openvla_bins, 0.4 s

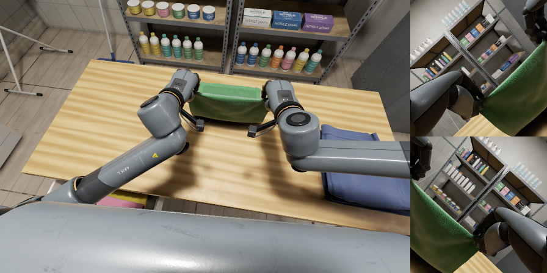R 188 -112 591, 7 0 100, 0 -100 0, 1, tips 16 42 121, 25 59 125, 6 60 126, -13 52 121. L -40 -139 607, 7 1 100, -28 96 1, 0, tips 19 -44 120, 25 -62 125, 6 -59 125, -13 -54 121. Base. Head 5 62. Camera 1482, 0 -47 -88

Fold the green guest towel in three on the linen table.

123 169 133 115 127 129 0 128 128 128 128 128 128 128 128 128 128 128 128 123 169 132 117 126 129 0 128 128 128 128 128 128 128 128 128 128 128 128 128 128 128 128 128
